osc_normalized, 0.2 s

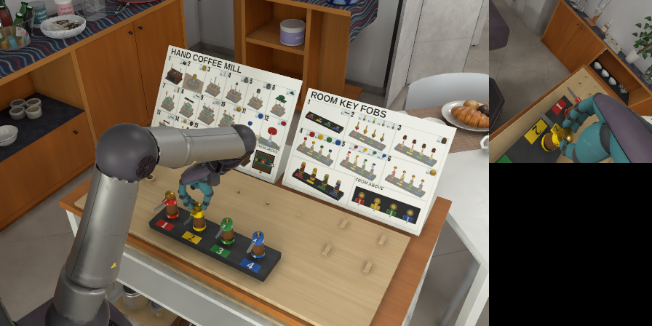R 460 115 947, 0 -1 -100, -45 89 -1, 17, tips 14 30 124, 23 62 125, 6 63 125, -9 40 58, -21 39 53. Base. Camera -104 -610 1783, 56 55 -61, 69 -72 -1

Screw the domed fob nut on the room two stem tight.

[0.003, -0.003, -0.005, -0.007, -0.003, -0.670, 0.96, -0.005, -0.020, 0.007, 0.004, 0.014, 0.001, 0.000, 0.018, 0.006, -0.006, 0.001, -0.002, 0.000, 0.000, 0.000, 0.000, 0.000, 0.000]
